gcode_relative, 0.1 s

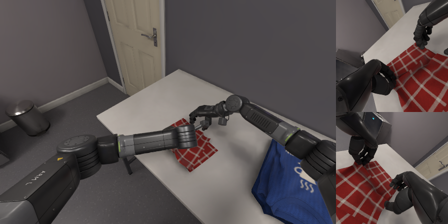R 556 -178 905, 2 13 -99, 57 81 12, 44, tips 15 17 124, 21 76 125, 4 76 125, -13 77 122, -28 79 110. L 470 -51 890, 3 -6 -100, -87 -48 0, 0, tips 16 -43 122, 21 -57 125, 5 -56 124, -12 -54 122, -28 -55 109. Base. Head -3 45. Camera 74 -6 1486, 71 -4 -71, -5 -100 0

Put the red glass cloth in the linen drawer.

T1 G91 G1 X0.0 Y0.0 Z0.0 A0.5 B-0.2 C0.0 S46.3
